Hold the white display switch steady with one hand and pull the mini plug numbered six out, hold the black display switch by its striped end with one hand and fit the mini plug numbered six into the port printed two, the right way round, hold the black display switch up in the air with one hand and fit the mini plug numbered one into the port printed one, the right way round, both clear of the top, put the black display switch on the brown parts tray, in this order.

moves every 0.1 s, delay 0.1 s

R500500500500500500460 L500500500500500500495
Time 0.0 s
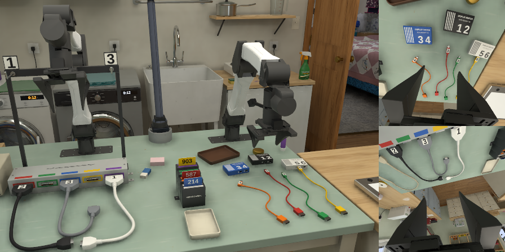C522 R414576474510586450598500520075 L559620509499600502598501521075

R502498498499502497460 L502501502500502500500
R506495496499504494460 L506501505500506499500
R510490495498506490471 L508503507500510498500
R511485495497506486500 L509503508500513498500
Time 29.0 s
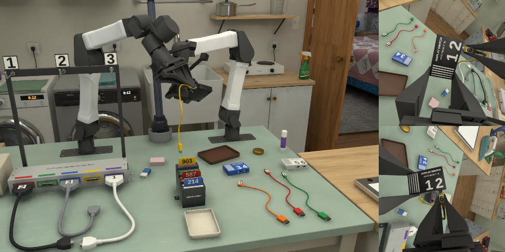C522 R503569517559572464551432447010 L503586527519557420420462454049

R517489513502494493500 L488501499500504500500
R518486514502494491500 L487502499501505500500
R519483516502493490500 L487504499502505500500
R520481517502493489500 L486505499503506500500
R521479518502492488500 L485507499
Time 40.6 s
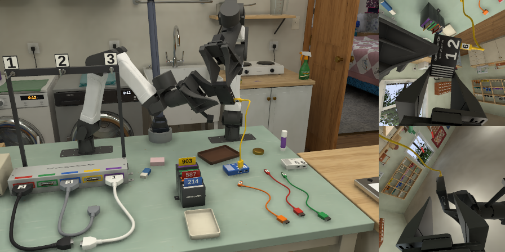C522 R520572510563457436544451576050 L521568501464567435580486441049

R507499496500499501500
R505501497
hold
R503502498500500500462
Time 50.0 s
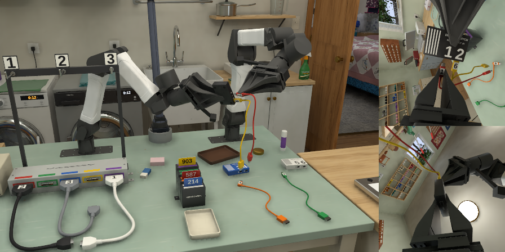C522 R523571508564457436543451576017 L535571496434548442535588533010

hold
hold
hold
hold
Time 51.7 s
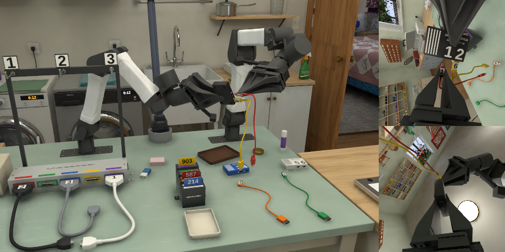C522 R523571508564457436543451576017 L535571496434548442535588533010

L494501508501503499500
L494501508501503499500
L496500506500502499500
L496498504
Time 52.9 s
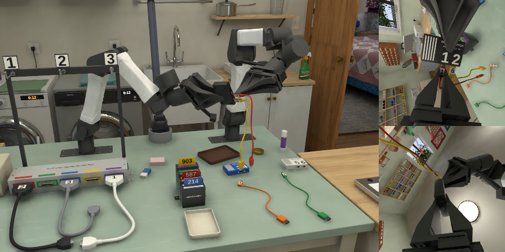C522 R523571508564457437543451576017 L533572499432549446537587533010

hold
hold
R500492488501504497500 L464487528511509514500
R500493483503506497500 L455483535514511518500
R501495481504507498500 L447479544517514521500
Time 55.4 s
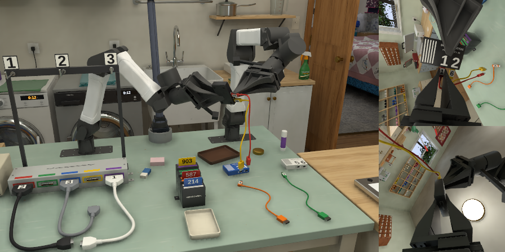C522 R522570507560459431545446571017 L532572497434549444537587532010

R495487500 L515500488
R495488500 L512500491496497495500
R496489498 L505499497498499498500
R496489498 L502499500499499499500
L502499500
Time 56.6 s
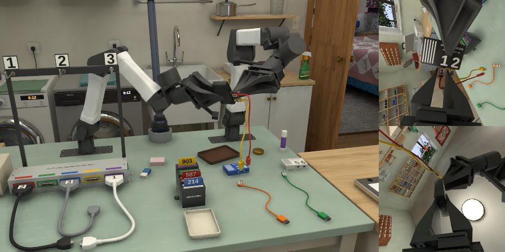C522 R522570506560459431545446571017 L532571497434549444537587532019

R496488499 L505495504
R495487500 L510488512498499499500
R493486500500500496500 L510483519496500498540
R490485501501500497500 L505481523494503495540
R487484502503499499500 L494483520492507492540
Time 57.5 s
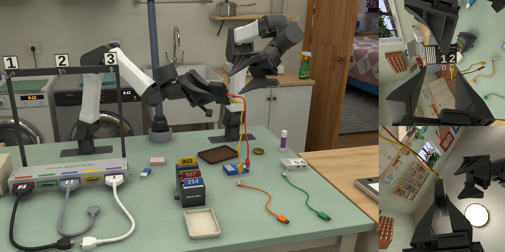C522 R519570507563468430548445568017 L530566506434552445551584518068

R480487507505497502500 L477495504489512487500
R480487507505497502500 L477495506488512487500
R481487507505497502500 L477495507489511488500
R481487508505497502500 L477496507489511489500
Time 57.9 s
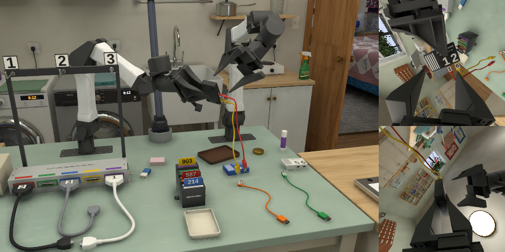C522 R513570510568480430551444566017 L521566507434555449565576498068

R481488508504497502500 L477496506488512489500
R480487508504497502500 L478495506488512488500
R480485507504498501500 L478495506488511488500
R481484507504498500500 L480496506489510489500
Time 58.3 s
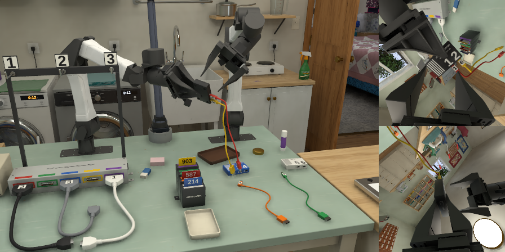C522 R506570512572491431554444563017 L512566509434559453573564478068

R481484507504498500500 L483498506490510490500
R482484507504498500500 L486497505490509491500
R484482506503499499500 L487496505491508492500
R487480504502499497500 L488496504492507493500
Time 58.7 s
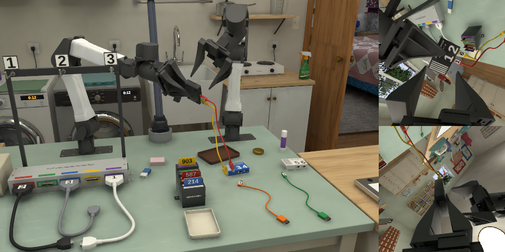C522 R500571515574503433557445561017 L505566512436562454577551461068

R490480503501499496500 L490496503493506494500
R492480502501499496500 L493497503495504496500
L497498501497502498500
hold
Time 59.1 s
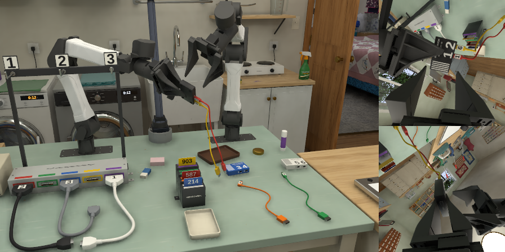C522 R496572517574509434559445559017 L501566513437563455577542452068

hold
hold
hold
hold
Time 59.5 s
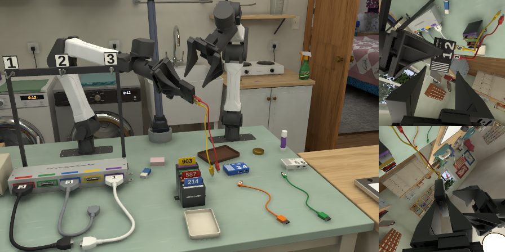C522 R496571517574509434559445559017 L500566513437563455577541451068

hold
hold
hold
hold
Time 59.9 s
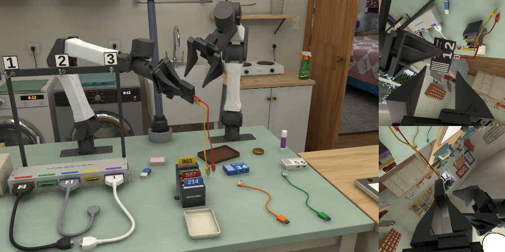C522 R496571517574509434559445559017 L500566513437563455577541451068

hold
hold
hold
hold
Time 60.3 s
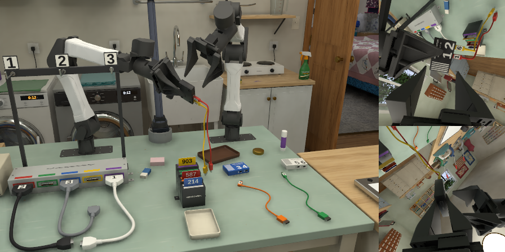C522 R496571517574509434559445559017 L500566513437563455577541451068

hold
hold
L500498500
hold
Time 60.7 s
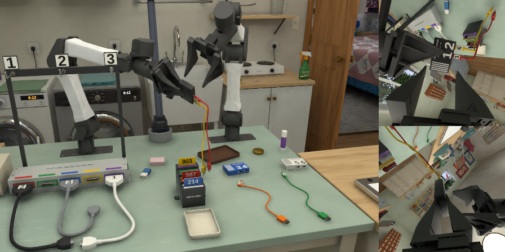C522 R496571517574509434559445559017 L500566513437563455577541451068

hold
hold
hold
hold
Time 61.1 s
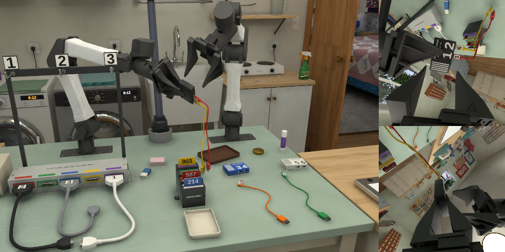C522 R496571517574509434559445559017 L500566513437563455577541451068

hold
hold
hold
L494503495500500498500
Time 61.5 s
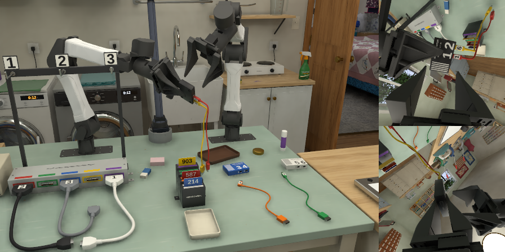C522 R496571517574509434559445559017 L500566513437563455577541451068

L489509491502500498500
L487512489503500498500
L490513490503500499500
L491510491
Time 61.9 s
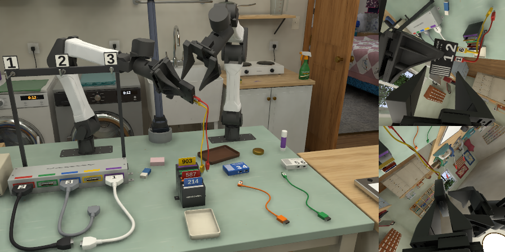C522 R496571517574509434559445559017 L498569511438566457578541452068

L493508492
L495506494
hold
hold
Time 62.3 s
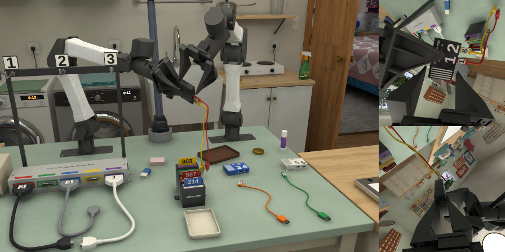C522 R496571517574509434559445559017 L495570509438566457577541452068

L499504498501500499472
hold
L499504498
hold
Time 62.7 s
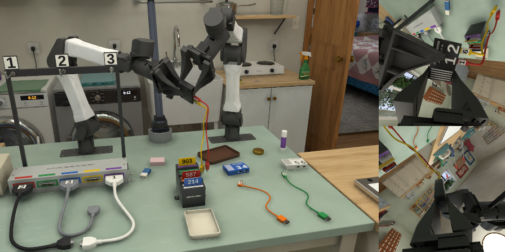C522 R496571517574509434559445559017 L495571509438566458577542452049

hold
hold
R499487500499500496529 L500501497499499499500
R498492501500500498500 L499499496498499500500
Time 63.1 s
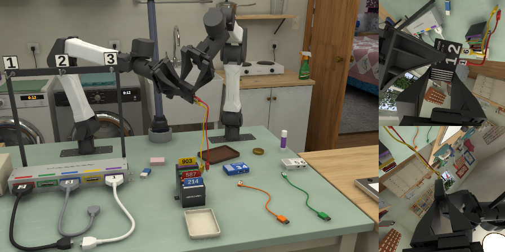C522 R496571517574509434559445559017 L495571509438566458577542452049

R493495505500500499500
R487496510
R482498515500500499500
R482502517501500501500 L500499497
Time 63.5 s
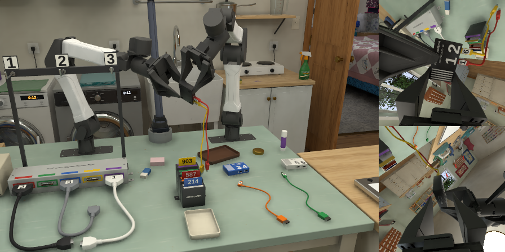C522 R493570519575508434558445559046 L495571509438566458577542452049

R488504511 L500507496497500501500
R493504505500500502500 L501516495
R495500501499500501500 L502527496
R494494500498500500500 L503532498496501500500
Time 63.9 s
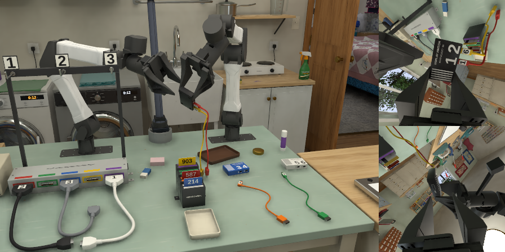C522 R489569523575508434559445559046 L495577507438567458578542452049

R494491499498501500500 L504535505498503496500
R494491498498502500500 L505535510500505492500
R495491496 L507528511501506491500
R496491498 L507520512502506491500
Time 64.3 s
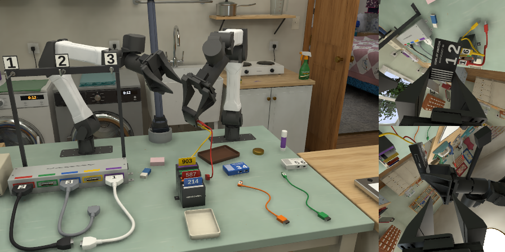C522 R487568522574507433560446560046 L497593510442572462579536450049

R496491499498501499500 L506516511503505492500
R496492499 L506517511504505491500
R496491497 L509522516506506489500
R497490496498501498500 L512525521507508486500
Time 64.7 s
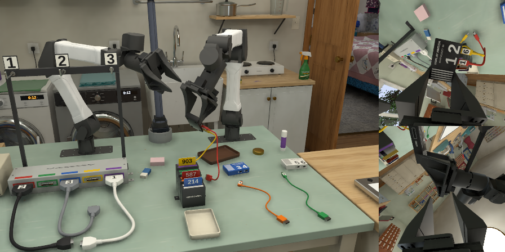C522 R487566522573506432560447560046 L500599514449580468579529446049

R496489497 L515526525507509484500
R496489497498501498500 L516524526506509484500
R495489497498501499500 L518525526506509484500
R496489497498501499500 L519527527507509484500
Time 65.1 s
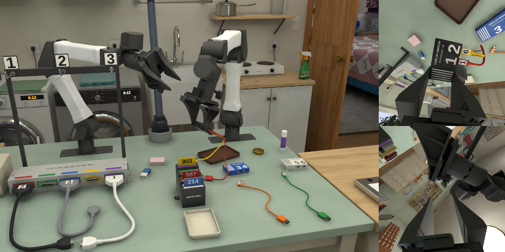C522 R486565521573505431560448560046 L506609523464591481577518439049

R496487497497501498500 L518527527507509485500
R496487497 L517527526508509484500
R496487497498501498500 L518526526508510484500
R496487497498501498500 L519523524509510484500
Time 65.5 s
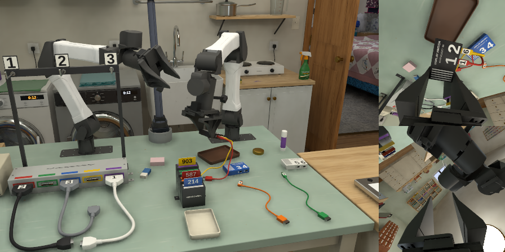C522 R485563520572503431561449561046 L513620533483598494572508431049

R496488498 L519522523509510484500
R496489498498501498500 L519520523509510484500
R495489498 L518518522508509485500
R494488497498501498500 L516518520508509485500
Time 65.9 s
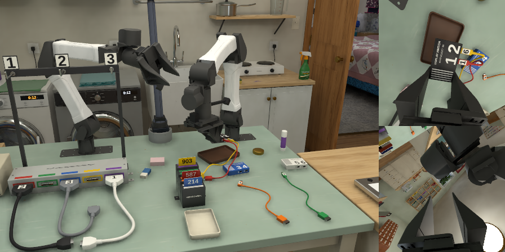C522 R485561519572502431561449561046 L519628541503600505564502423049

R494486497497501498500 L512520519506507487500
R494486497497501498500 L508521519505505490500
R496486497497501498500 L503521517504503494500
R497487497 L499520514
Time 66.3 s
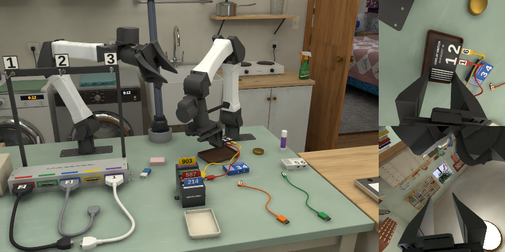C522 R483558518571500430561451562046 L522636548517598511557499418049

L499514509
hold
hold
hold
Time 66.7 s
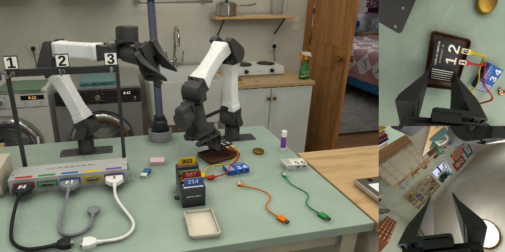C522 R483557518571498430561451562046 L521640550518598511557499418049

hold
L502506502
L502511502502501499500
L501513502
L500512501
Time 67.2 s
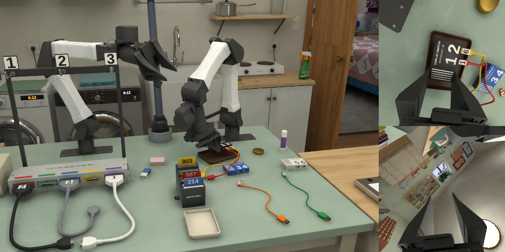C522 R483557518571498429561451562046 L522642550518598512557499418049

L500510501
L500509501
L501506502
hold
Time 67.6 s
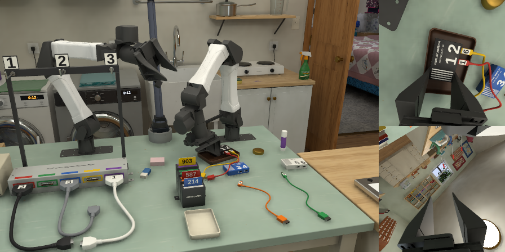C522 R483557518571498429561451562046 L521646550518598512556500417049

hold
L500504501501500500510
L499503500500500500509
L498495499499500501500
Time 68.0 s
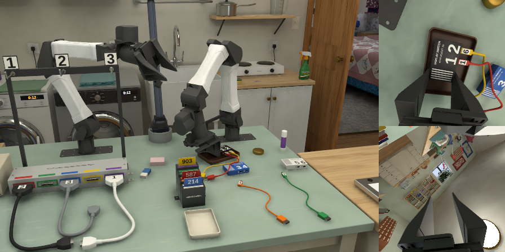C522 R483557518571498429561451562046 L521646549518598512557500418059

L499484498499500501500
L499474497
L499469497498500502517
L498465498
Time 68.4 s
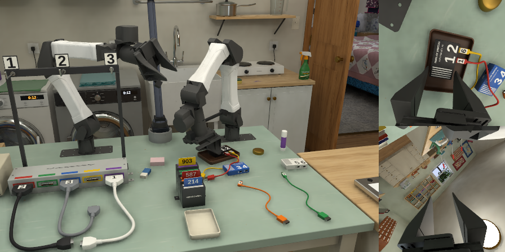C522 R483557518571498429561451562046 L521642549518598512557500418058

L498463498
L499464498
L500468499499500500500
L500479499
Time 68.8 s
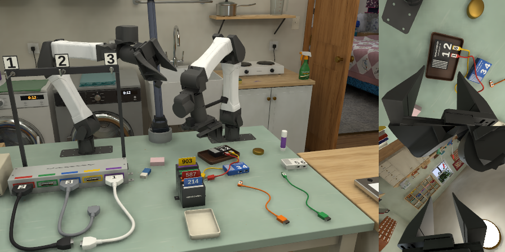C522 R483557518571498429561451562046 L521629549517598511557499418075

hold
L500495499
hold
hold
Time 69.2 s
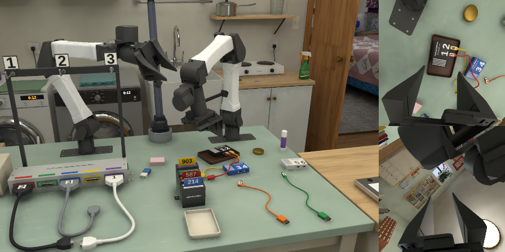C522 R483557518571498429561451562046 L521624549518598512557500417075

hold
hold
hold
hold
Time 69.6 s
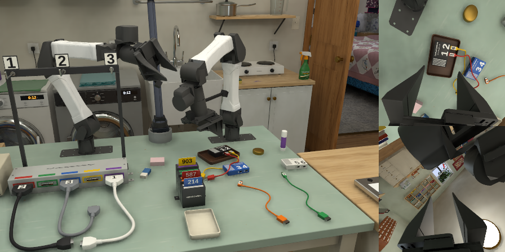C522 R483557518571498429561451562046 L521624549518598512556500417075

hold
hold
hold
hold
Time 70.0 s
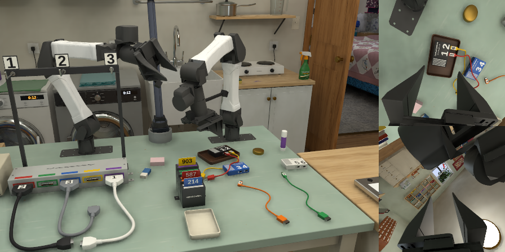C522 R483557518571498429561451562046 L521624549518598512556500417075

done
